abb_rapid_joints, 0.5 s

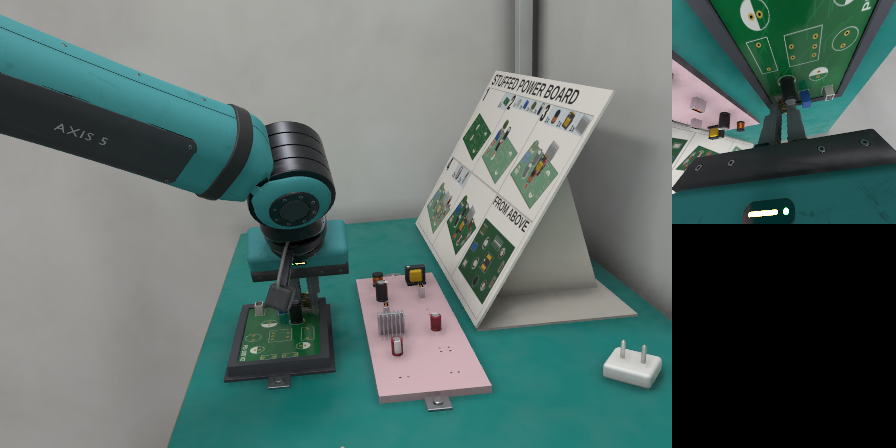R joints -8 1 116 40 50 -83, 675 196 35, 22 53 -82, -92 38 0, 9. Camera 429 -477 344, 38 88 -29, 90 -42 -8
MoveAbsJ [-7.8,1.5,116.1,40.4,50.4,-82.7], vmax, fine, tool0;
g_MoveTo 9.2;

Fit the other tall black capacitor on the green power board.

MoveAbsJ [-7.8,0.9,115.0,39.4,51.7,-81.2], vmax, fine, tool0;
g_MoveTo 24.2;
